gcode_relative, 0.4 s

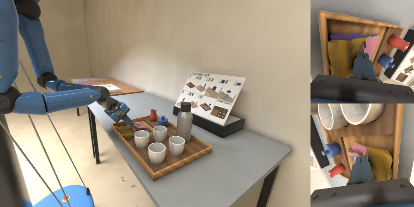R 456 -174 891, 61 -4 -79, -79 -6 -61, 2. L 463 -72 878, 62 -9 -78, 78 4 62, 2. Base. Camera 172 -850 1233, 52 80 -30, 84 -54 2

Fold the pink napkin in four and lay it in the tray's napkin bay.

T1 G91 G1 X-13.1 Y-1.5 Z-13.0 A3.2 B-3.4 C-0.9 S0.8
T2 G91 G1 X-10.8 Y-1.0 Z-5.8 A3.5 B-3.1 C-1.2 S0.0
